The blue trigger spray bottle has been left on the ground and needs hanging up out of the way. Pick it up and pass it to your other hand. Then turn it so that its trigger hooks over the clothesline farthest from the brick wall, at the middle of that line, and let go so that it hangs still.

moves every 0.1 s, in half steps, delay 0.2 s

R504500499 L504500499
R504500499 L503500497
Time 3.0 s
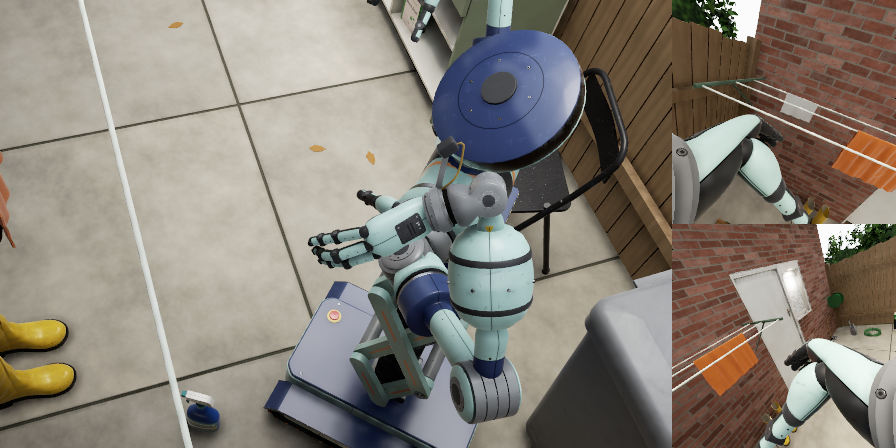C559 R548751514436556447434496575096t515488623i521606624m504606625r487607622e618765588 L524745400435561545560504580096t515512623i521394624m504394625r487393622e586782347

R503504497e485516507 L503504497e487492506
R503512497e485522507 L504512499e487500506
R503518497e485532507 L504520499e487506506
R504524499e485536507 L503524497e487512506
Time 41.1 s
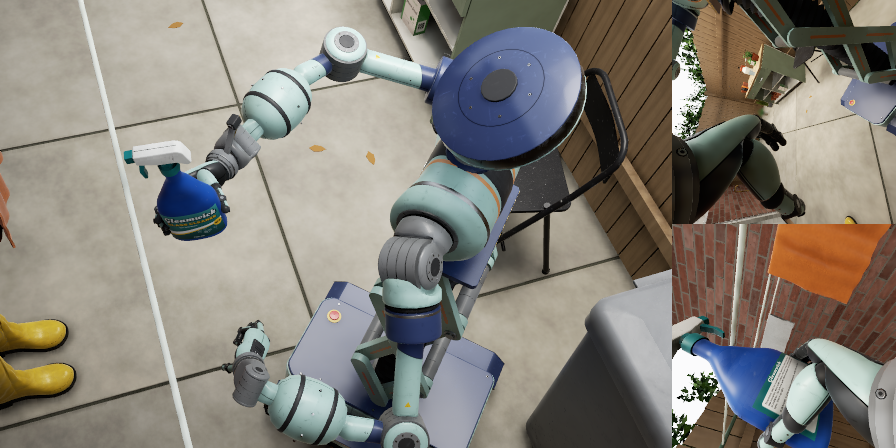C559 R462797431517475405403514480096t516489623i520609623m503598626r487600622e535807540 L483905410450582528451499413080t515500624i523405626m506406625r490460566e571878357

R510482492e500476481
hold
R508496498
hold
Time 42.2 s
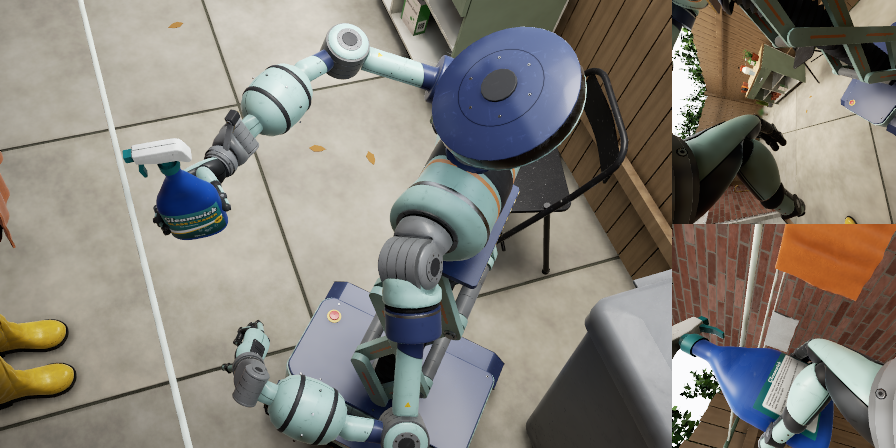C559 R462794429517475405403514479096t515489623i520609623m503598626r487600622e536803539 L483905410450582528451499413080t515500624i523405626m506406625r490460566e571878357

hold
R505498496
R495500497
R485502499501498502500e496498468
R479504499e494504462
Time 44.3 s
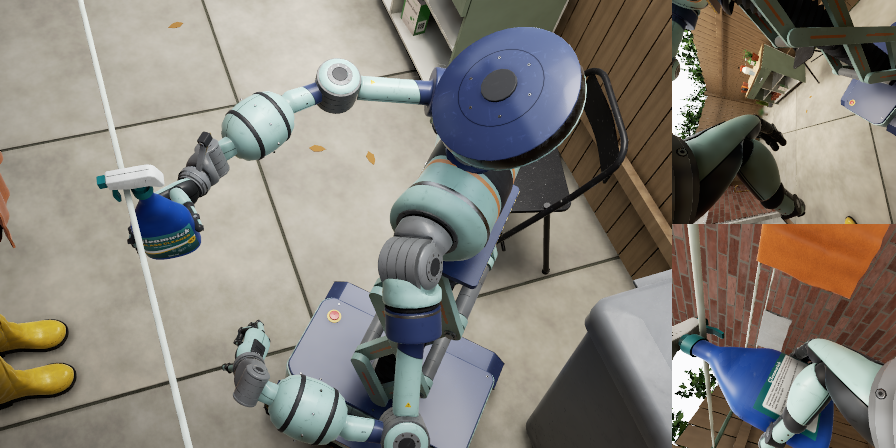C559 R450808426520475405404512477096t515489623i520609623m503598626r487600622e533816525 L483905410450582528451499413080t515500624i523405626m506406625r490460566e571878357

hold
hold
R508496499
hold
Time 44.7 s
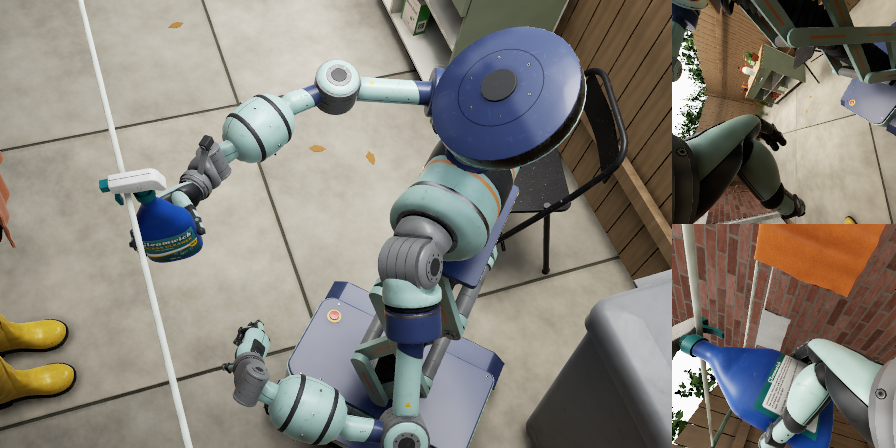C559 R451809425520475405404512477096t515489623i520609623m503598626r487600622e533816525 L483905410450582528451499413080t515500624i523405626m506406625r490460566e571878357

R508500499500500500500t499528503i499473506m501484500r501491502
Rt499509502i500491503m501495500r500497501
Rt499500500i500500501m500500501r500500501
R509498501t500501500i500500499m500501500r500501500
Rt500501500
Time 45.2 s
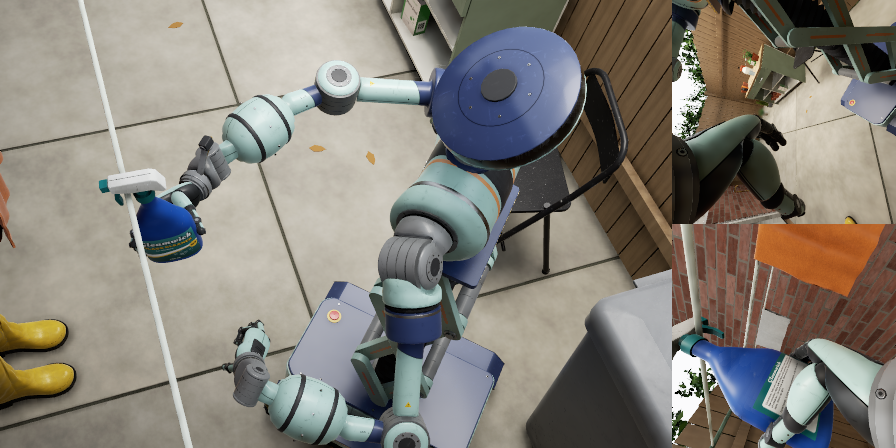C559 R451809425520475405404512477096t515487622i520610622m503599626r487601622e533816524 L483905410450582528451499413080t515500624i523405626m506406625r490460566e571878357

Rt501500500i500501500m500499500r501499500
Rt501497499i500503498m500502500r501501500
Rt501493498i500506497m501508499r501507499
Rt500492496i501508494m501514495r501512496
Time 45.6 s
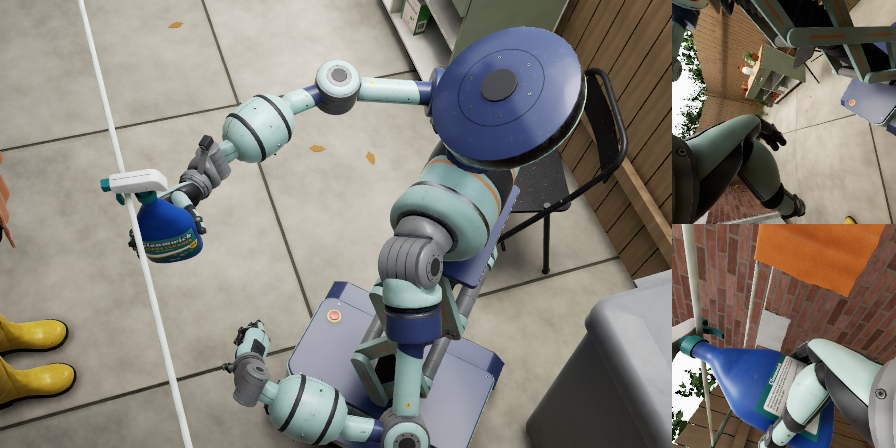C559 R451809426520475405404512477096t515486622i520611621m503602626r487604621e533816525 L483905410450582528451499413080t515500624i523405626m506406625r490460566e571878357

R508500499t500492496i501510493m501514493r501513493
Rt501493495i501510492m500511493r500515490
Rt500491494i500511492m500509493r500515488
Rt499491492i500508493m500509491r500513488
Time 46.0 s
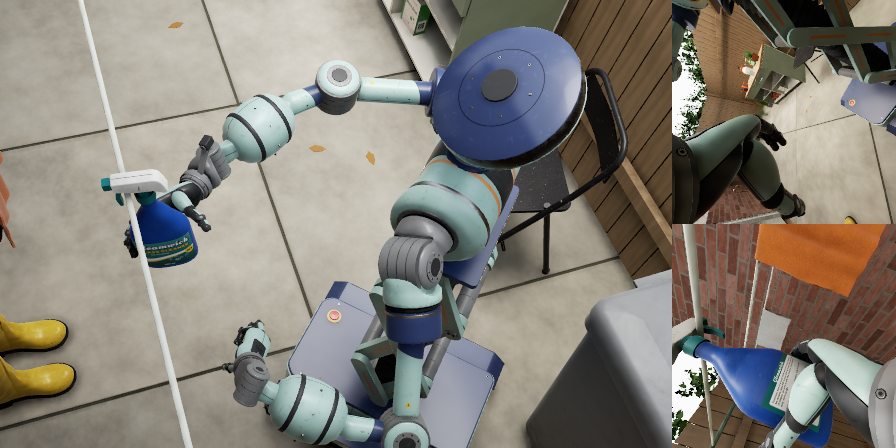C559 R451809425520475405404512477096t516475617i521624612m504620618r488623612e533816524 L483905410450582528451499413080t515500624i523405626m506406625r490460566e571878357

Rt499491491m500510489r500506494
Rm500509490r500500499
Rm500506493
Rm500501499
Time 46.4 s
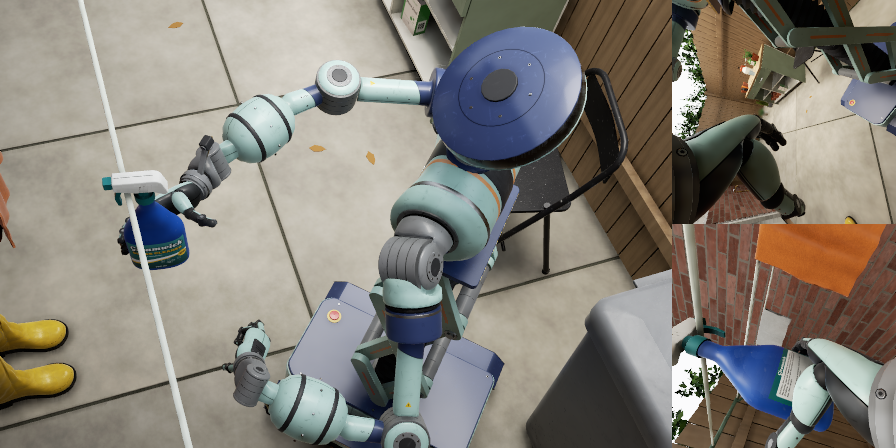C559 R451809425520475405404512477096t515465608i521630607m504631606r488632604e533816524 L483905410450582528451499413080t515500624i523405626m506406625r490460566e571878357

Rm500497504r500498502
Rm500496505
Rr499498502
R508500504i500499501r499498501
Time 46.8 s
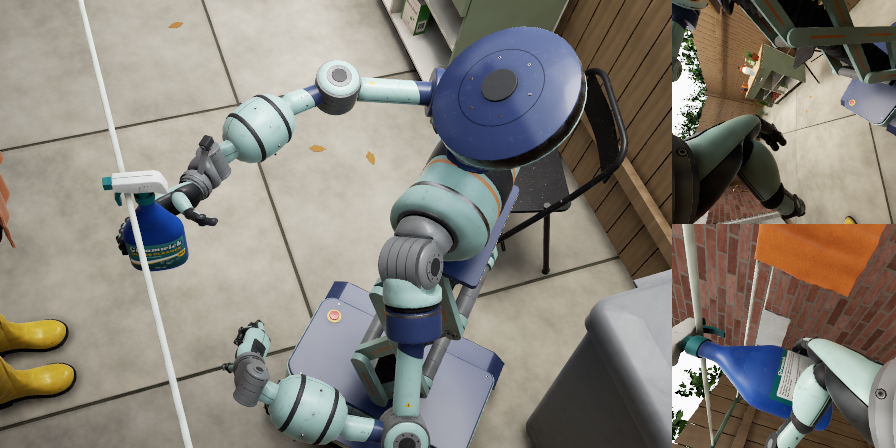C559 R451809426520475405404512477096t515465607i521630607m504631608r488631605e533816524 L483905410450582528451499413080t515500624i523405626m506406625r490460566e571878357

R504504520r500498501
R500510538r500498501
R494516559
R492522574r500500499
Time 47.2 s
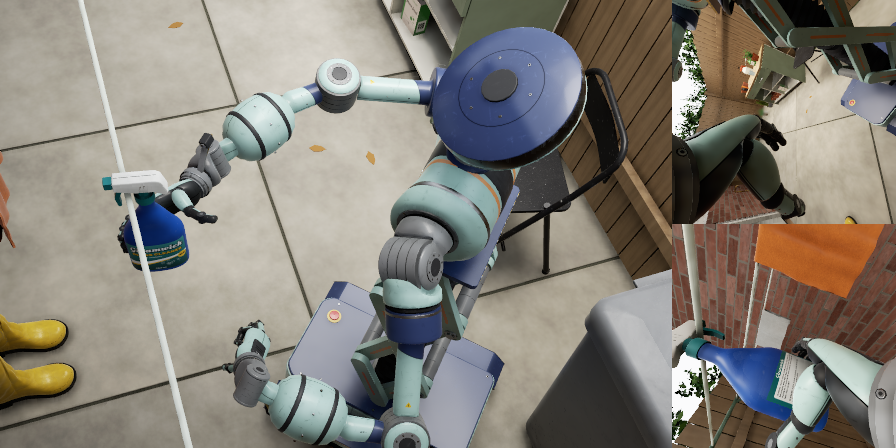C559 R450810429520475405404512477096t515465607i521629608m504630609r487629606e533817528 L483905410450582528451499413080t515500624i523405626m506406625r490460566e571878357

R500532584r500501499
R511542587
R523552585
R532558578
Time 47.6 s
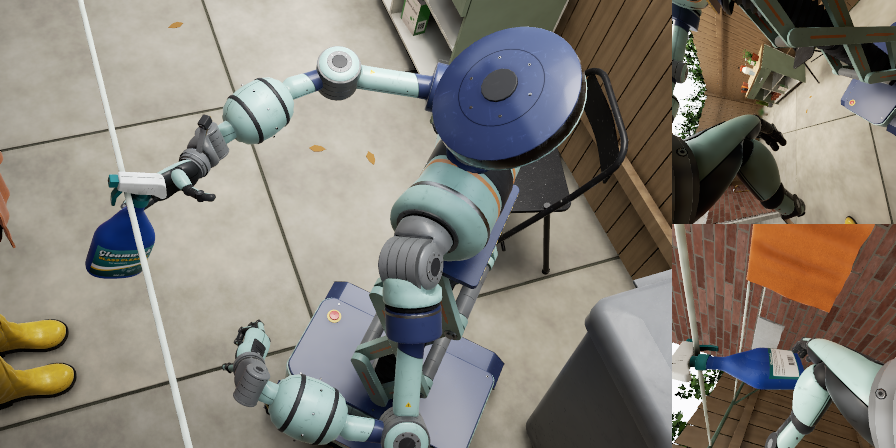C559 R449817447519475405403512477096t515465607i521629608m504630609r487629605e534819541 L483905410450582528451499413080t515500624i523405626m506406625r490460566e571878357

R537562574
R539560567
R538558559
R536552553
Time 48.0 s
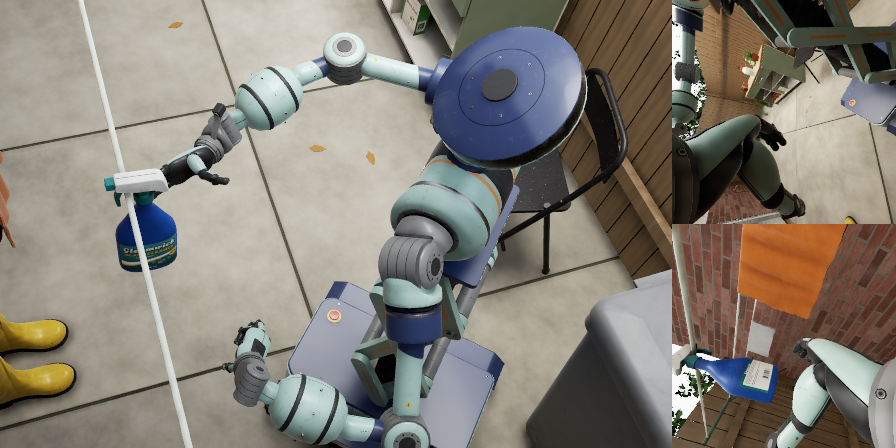C559 R455830464519475405403513477096t515465607i521629608m504630609r487630605e540827557 L483905410450582528451499413080t515500624i523405626m506406625r490460566e571878357

R530544547
R525536538
R522528529
R518522522
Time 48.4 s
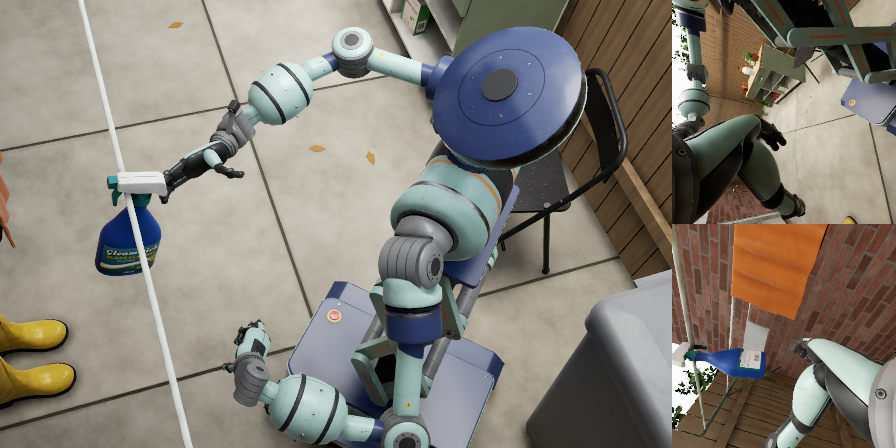C559 R461840474520475405404513477096t515465607i521629608m504630609r487630605e545833567 L483905410450582528451499413080t515500624i523405626m506406625r490460566e571878357

R510510511
R505502503
hold
hold
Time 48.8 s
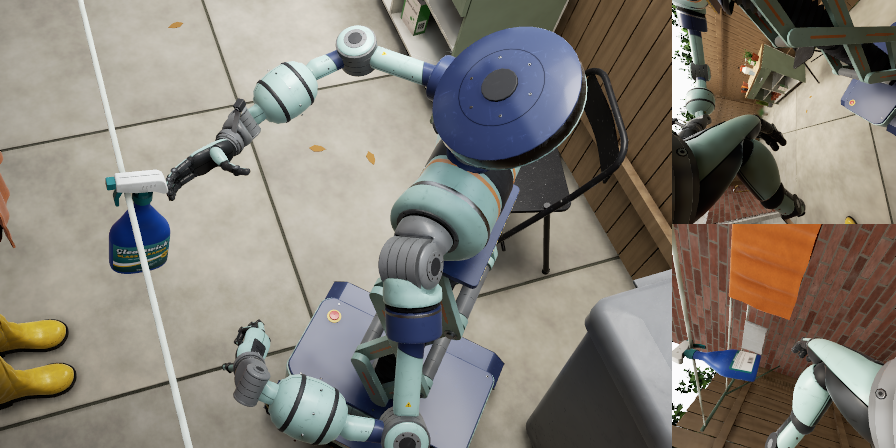C559 R463844478520475405404513477096t515465607i521629608m504630609r487630605e547834569 L483905410450582528451499413080t515500624i523405626m506406625r490460566e571878357

hold
hold
R501498497
hold
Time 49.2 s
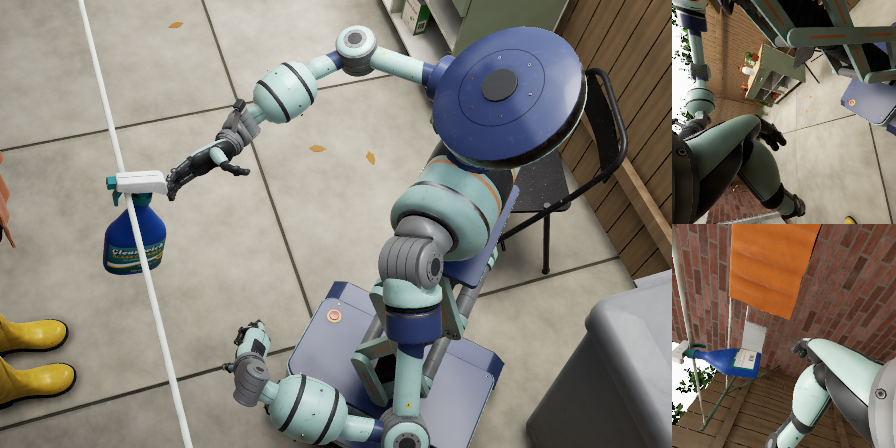C559 R463844478520475405404513477096t515465607i521629608m504630609r487630605e547834569 L483905410450582528451499413080t515500624i523405626m506406625r490460566e571878357

hold
hold
hold
hold
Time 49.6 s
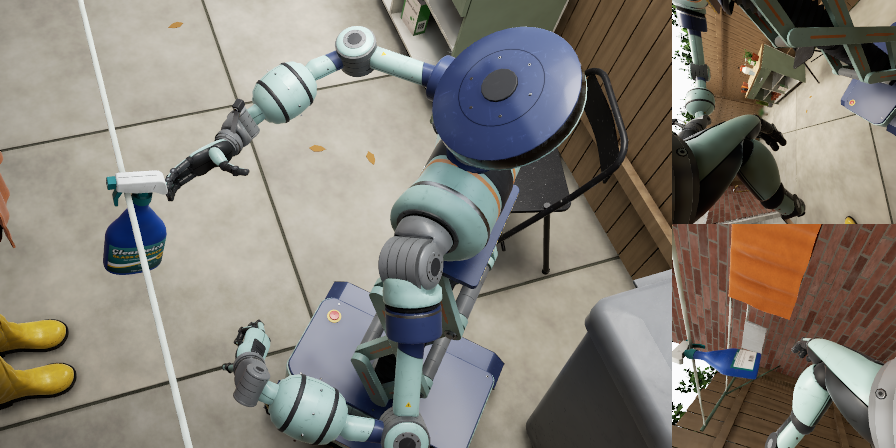C559 R463844477520475405404513476096t515465607i521629608m504630609r487630605e547834569 L483905410450582528451499413080t515500624i523405626m506406625r490460566e571878357

hold
hold
hold
hold
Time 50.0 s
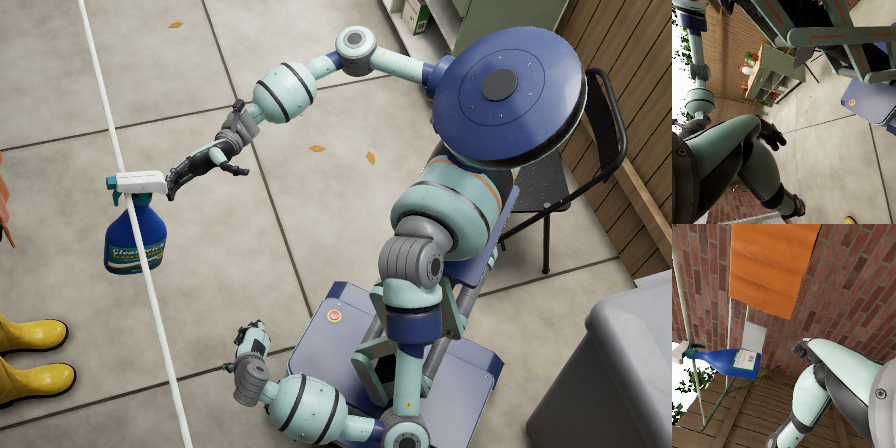C559 R463844477520475405404513477096t515465607i521629608m504630609r487630605e547834569 L483905410450582528451499413080t515500624i523405626m506406625r490460566e571878357

hold
hold
hold
